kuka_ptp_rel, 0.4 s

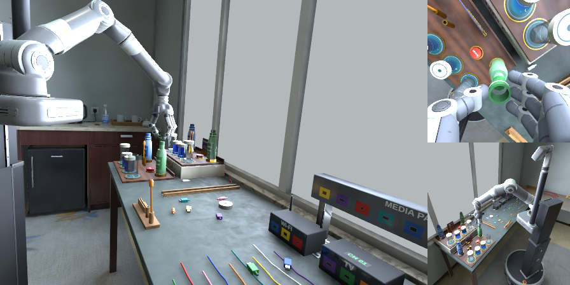R joints -78 48 -27 88 8 58 41, 386 525 238, 4 -1 -100, 97 -23 4, 34, tips 0 -28 175, 30 24 177, 0 29 179, -30 25 177. Torso joints 878. Base. Camera 628 -779 421, 3 99 -15, 100 -2 8

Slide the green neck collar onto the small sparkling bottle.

PTP_REL {A1 -1.29, A2 0.49, A3 -0.70, A4 0.88, A5 0.28, A6 -2.62, A7 1.74}
GRIP(18.6)
SET_middle({middle_x 0.0, middle_y -1.1, middle_z -0.1})
